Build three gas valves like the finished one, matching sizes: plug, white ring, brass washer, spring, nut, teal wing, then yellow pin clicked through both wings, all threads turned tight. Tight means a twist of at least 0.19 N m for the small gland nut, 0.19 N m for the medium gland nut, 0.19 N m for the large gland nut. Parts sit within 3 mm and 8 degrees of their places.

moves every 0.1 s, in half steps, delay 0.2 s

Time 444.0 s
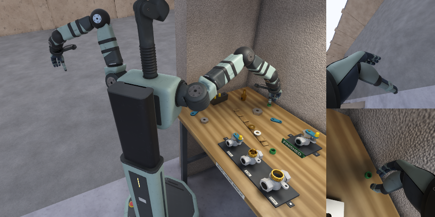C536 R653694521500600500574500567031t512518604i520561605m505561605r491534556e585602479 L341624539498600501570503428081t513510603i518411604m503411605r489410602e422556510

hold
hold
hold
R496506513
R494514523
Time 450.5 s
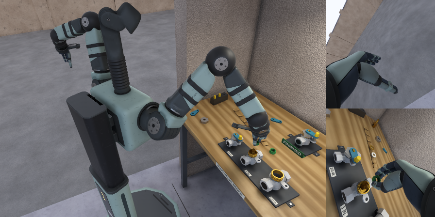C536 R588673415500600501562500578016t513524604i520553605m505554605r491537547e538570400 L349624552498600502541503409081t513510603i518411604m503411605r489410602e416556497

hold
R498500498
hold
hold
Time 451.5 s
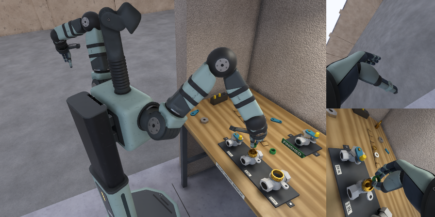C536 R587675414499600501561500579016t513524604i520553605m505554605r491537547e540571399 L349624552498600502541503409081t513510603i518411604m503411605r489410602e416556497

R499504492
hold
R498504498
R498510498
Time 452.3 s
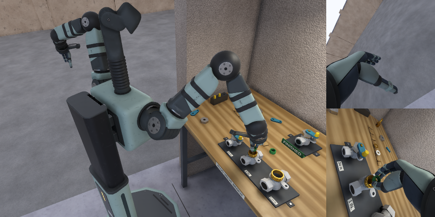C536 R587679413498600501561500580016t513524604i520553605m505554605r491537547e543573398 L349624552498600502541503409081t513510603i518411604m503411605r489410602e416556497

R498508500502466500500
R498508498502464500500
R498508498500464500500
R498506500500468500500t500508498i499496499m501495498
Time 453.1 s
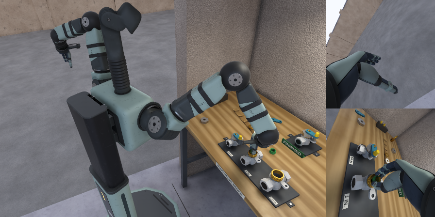C536 R587682413498600501527500596018t512523605i520552605m505554605r491537547e548580394 L349624552498600502541503409081t513510603i518411604m503411605r489410602e416556497

Rt500500499i500502500m500502500
Rt500498500i500504500m500504500
Rt500494500i500509500m500508500r500499502
Ri500510500m500508500r500498505
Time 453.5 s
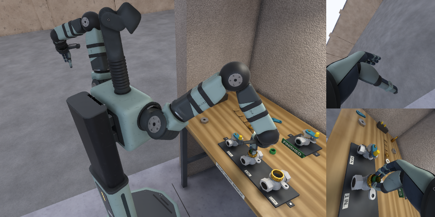C536 R587682413498600501527500596020t512522604i520554605m505556605r491537547e548580394 L349624552498600502541503409081t513510603i518411604m503411605r489410602e416556497

Rt500497500i500507500m500507500r500498505
Ri500501500m501502500r500498506
Rm501499500
Ri500498500
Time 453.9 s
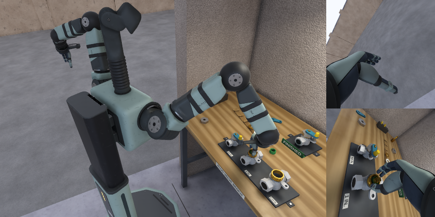C536 R587682413498600501527500596034t512517604i520563605m505563605r491535551e549580394 L349624552498600502541503409081t513510603i518411604m503411605r489410602e416556497

Rm500498500
Rr500500501
R498492500
R498462500
R495430505500498500500t500498500i500502500m500502500
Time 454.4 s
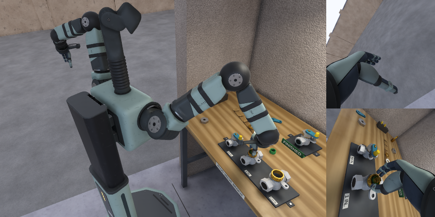C536 R587682413498600501527500596031t512517604i520561605m505561605r491534555e548579394 L349624552498600502541503409081t513510603i518411604m503411605r489410602e416556497

R481422533502490500500t500494500i500506500m500506500
R464434566502478498500t500491500i500509500m500509500
R450468595500470498500t500491500i500509500m500509500
R446498608500466500500
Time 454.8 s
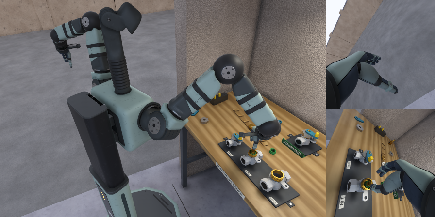C536 R585669417498600501522499598038t512514604i520565605m505565605r491534555e540571398 L349624551498600502541503409081t513510603i518411604m503411605r489410602e416556497

R445518610500466500500
R444528606500466498500
R444532604500466498500e496522578
R446534604502466500500
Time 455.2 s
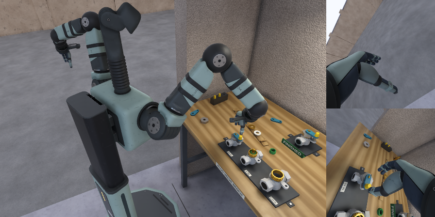C536 R573669440499600500498500600052t512507604i520572605m505572605r491534555e537570412 L350624552498600502541502409081t513510603i518411604m503411605r489410602e416556497

R446538604502466500500
R448542603500466498500
R448544603500466498500
R449544601502468498500
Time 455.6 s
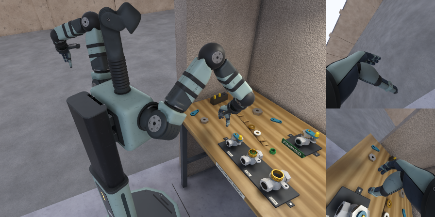C536 R561677463499600500472500596052t512507604i520572605m505572605r491534555e536577428 L349624552498600502541502409081t513510603i518411604m503411605r489410602e416556497

R450544595502470500500
R456542582500474500500
R468536564500480500500
R477528546502486500500
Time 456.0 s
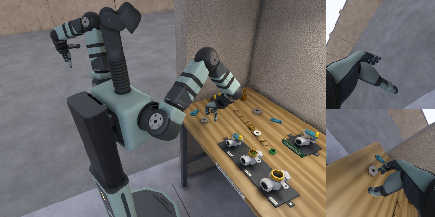C536 R549689486499600500449500586052t512507604i520572605m505572605r491534555e534587441 L349624552498600502541502409081t513510603i518411604m503411605r489410602e416556497

R486524527502490500500
R492520513
R497510505500498498500
hold
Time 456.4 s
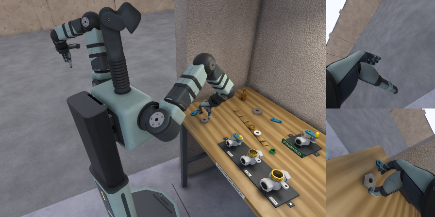C536 R545694493499600500443500582052t512507604i520572605m505572605r491534555e535593446 L349624552498600502541502409081t513510603i518411604m503411605r489410602e416556497

hold
hold
R501500496
hold
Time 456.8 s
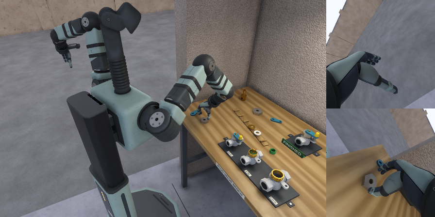C536 R545695494500600500442500582052t512507604i520572605m505572605r491534555e534593446 L349624552498600502541502409081t513510603i518411604m503411605r489410602e416556497

R501500496
R501500496
R501500496
hold
hold
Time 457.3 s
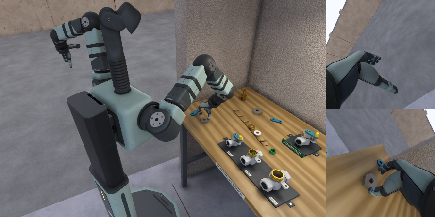C536 R545695493500600500442500582052t512507604i520572605m505572605r491534555e534594446 L349624552498600502541502409081t513510603i518411604m503411605r489410602e416556497

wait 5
R498498498
hold
hold
hold
R499510496
R499524494502498500500
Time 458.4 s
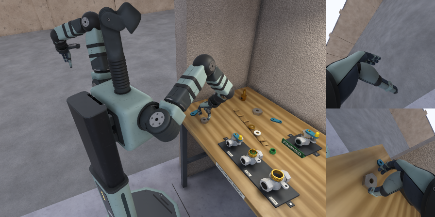C536 R545695494500600500442500582052t512507604i520572605m505572605r491534555e534594446 L349624552498600502541502409081t513510603i518411604m503411605r489410602e416556497

R499530494
R497528494500498500500t500503500i500498500m500498500
R497518496500498500500t500506500i500495500m500495500
R499508496i500495500
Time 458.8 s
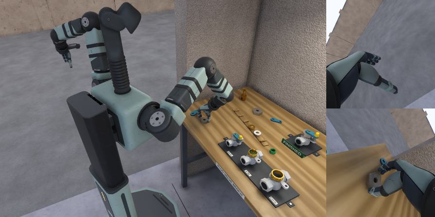C536 R545701493500600500441500581051t512508604i520571605m505571605r491534555e536597447 L349624552498600502541502409081t513510603i518411604m503411605r489410602e416556497

Rt500505500i500495500m500495500
Rt500499500i500495500m500495500
Ri500495500m500495500
Rt501500500i500499500m499500500
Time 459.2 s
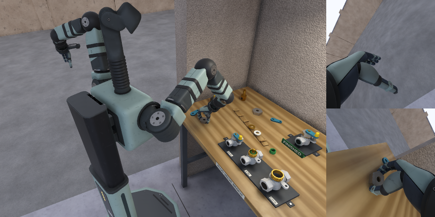C536 R545702493500600500441500581042t512512604i520566605m505566605r491534555e536598447 L349624552498600502541502409081t513510603i518411604m503411605r489410602e416556497

Rt501509500i500499500m500499500r500500499
R500498498t501517498i500497499m500497499r500500498
R500496498t501520497i499494499m500493498
R498490498t501516497i499492499m500492498r500500497
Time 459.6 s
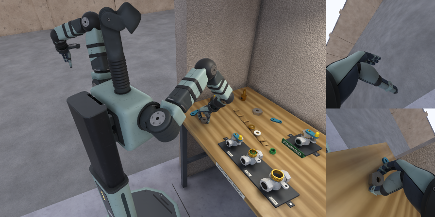C536 R545702493500600500441500581039t513513605i520565605m505566605r491534555e536598447 L349624552498600502541502409081t513510603i518411604m503411605r489410602e416556497

R498478498t501517497i499490499m500489498
R500470498r500500498
R499466496r500500498
R499466496r500500498
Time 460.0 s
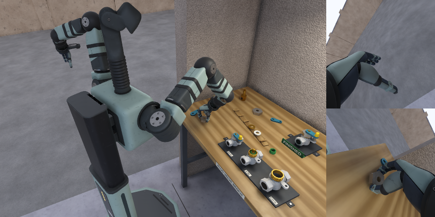C536 R545698493500600500441500581038t513514605i520564605m506565605r491534552e535596447 L349624552498600502541502409081t513510603i518411604m503411605r489410602e416556497

R499478496
Rt501518496r500501498
hold
hold
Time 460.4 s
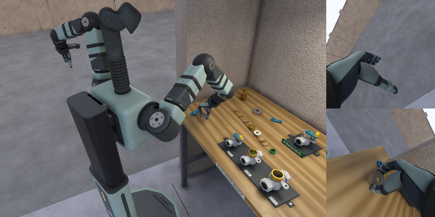C536 R545694493500600500441500581038t512514605i520563605m506565605r491534549e534592446 L349624552498600502541502409081t513510603i518411604m503411605r489410602e416556497

R512486474502484502500r500501498
R526472447502468502500
R540460421502452500500
R547454403502442500500
R552450395502436502500
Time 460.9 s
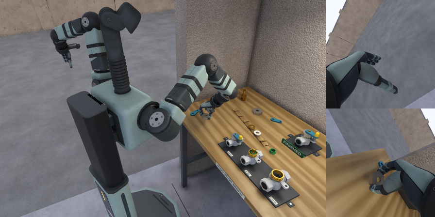C536 R549689484500600501425499567038t512514605i520563605m506565605r491535547e538592441 L349624552498600502541502409081t513510603i518411604m503411605r489410602e416556497

R552452393502434502500e544502442
R552454393502434500500e544496432
R554454392502434500500e537494427
R552454393502432500500e530496434
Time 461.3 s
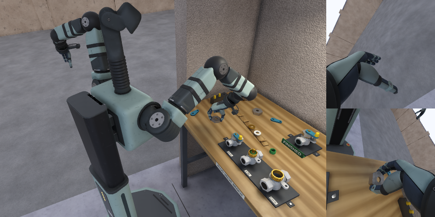C536 R561679462499600504403498525038t512514605i520563605m506565605r491535547e547590429 L349624552498600502541502409081t513510603i518411604m503411605r489410602e415556497

R553456390502432498500e520492444
R553460390504432497500e508488460
R553462390504432497500e499486480
R553468390504430497500e489488508
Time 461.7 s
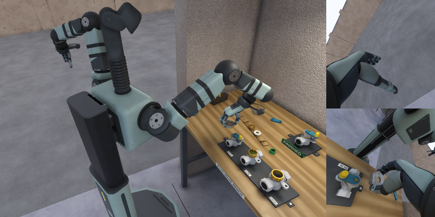C536 R573670439498600506403500476038t512514605i520563605m506565605r491535547e551588417 L349624552498600502541503409081t513510603i518411604m503411605r489410602e415556497

R552480393503432495500e480496542
R548502405501440496500e484518565
R539520425501452496500e491540570
R523534456501472496500e497542555
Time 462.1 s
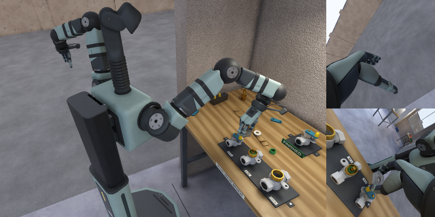C536 R584666417496600508425503434038t512514605i520563605m506565605r491535547e548588423 L349624551498600502541503409081t513510603i518411604m503411605r489410602e416556497

R508540485500490498500e499534535
R501534496e503522516
R500524498
R498512498
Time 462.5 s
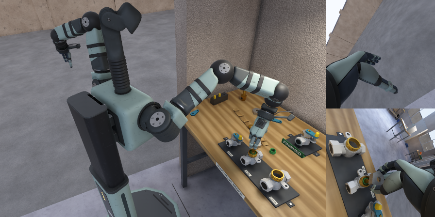C536 R588674412496600508434504425038t512514605i520563605m506565605r491535547e548595431 L349624552498600502541503409081t513510603i518411604m503411605r489410602e416556497

hold
hold
hold
hold
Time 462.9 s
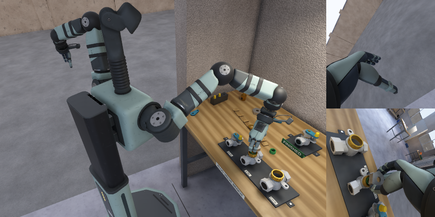C536 R587676412496600508434504425038t512514605i520563605m506565605r491535547e548596432 L349624552498600502541503409081t513510603i518411604m503411605r489410602e415556497

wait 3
R498508498t503527492i499488497m499486495r500501500
R498518498498500500500t504536487i498483496m499482493
R497524496m499481493
R498524498t504537486i498482495m499480493
R498522498
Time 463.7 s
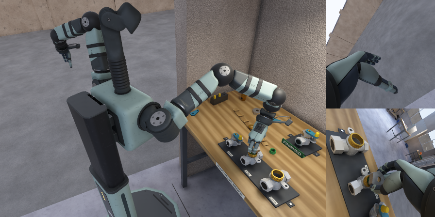C536 R587680412496600507434503425036t513515604i520563605m505564605r491536547e549599433 L349624552498600502541503409081t513510603i518411604m503411605r489410602e416556497

R498518498
R500516498
R498516498
hold
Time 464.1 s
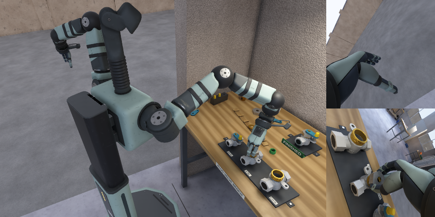C536 R587684412496600507434503425036t514515605i520563605m504564605r491536547e550601434 L349624552498600502541503409081t513510603i518411604m503411605r489410602e416556497

R498506498500500500500
hold
hold
R496502501493500495500t502539484i498481495
R496498501487506492500
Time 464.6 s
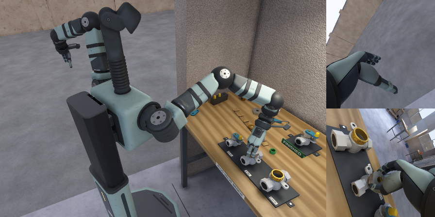C536 R587684412497600506434503425036t514515605i520562605m504563605r491536547e550602434 L349624552498600502541502409081t513510603i518411604m503411605r489410602e416556497

R494500501489544496500m501480493
R494502499496586501500
R494502499502608502500
R496502499502610502500
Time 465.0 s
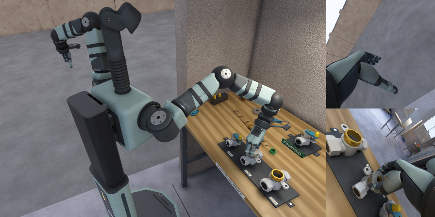C536 R587684412501600500410501457036t513515604i520562605m505564605r491536547e554599424 L349624552498600502541502409081t513510603i518411604m503411605r489410602e416556497

R494502501502612502500
R494504503500612502500
R494504503500610502500
R496504503502610502500e480472412
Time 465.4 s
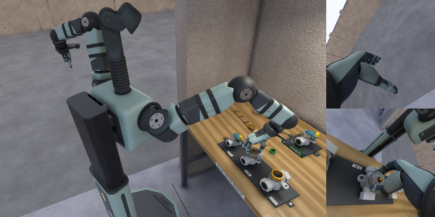C536 R587684411501600500404501527036t510514604i520562605m506564605r491536547e558595396 L349624551498600502541503409081t513510603i518411604m503411605r489410602e416556497

R496504503502612500500
R496506503500612500500
R498506502500610502500
R498506500502612502500t507540484
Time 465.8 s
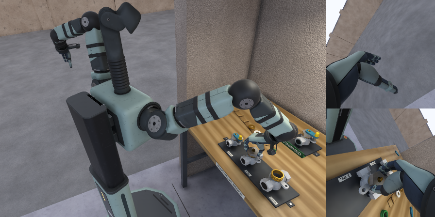C536 R587683412501600500461501592036t510514604i520562605m506564605r491536547e552588381 L349624551498600502541503409081t513510603i518411604m503411605r489410602e416556497

R498506500500612500500
R498506498500612500500e471458519
R499506496500614500500e481458558
R499506494500612502500e483462574
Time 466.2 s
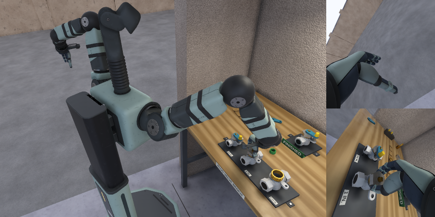C536 R587683412501600500530500595036t510515604i520562605m506564605r491536547e544579376 L349624551498600502541503409081t513510603i518411604m503411605r489410602e416556497

R499504492500606500500
R497504492500600500500
R496502490500596500500
R496502490500590500500
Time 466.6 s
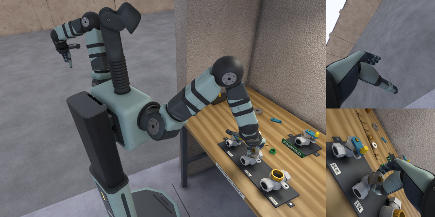C536 R587683413500600500588500547036t512515604i520563605m506565605r491536547e540571393 L349624552498600502541502409081t513510603i518411604m503411605r489410602e416556497

R496500490500588498500
R496498490500588498500
R496498490500590498500
R496496490500596498500
